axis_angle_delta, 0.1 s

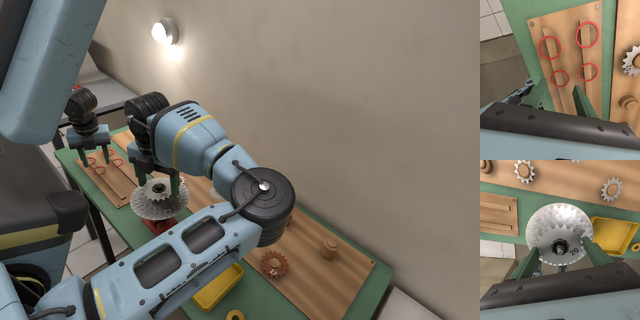R 390 -2 155, 0 -3 -100, 39 -92 3, 84. L 359 317 50, 0 -1 -100, 91 -43 1, 52. Base. Camera 139 -455 652, 61 49 -62, 69 -72 10

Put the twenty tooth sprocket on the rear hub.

right position: 0.2 0.0 -0.1; rotation: 1.00 -0.04 0.00 0.5; gripper: 7.1
left position: 0.0 0.0 0.0
base: 0.0 0.0 0.0
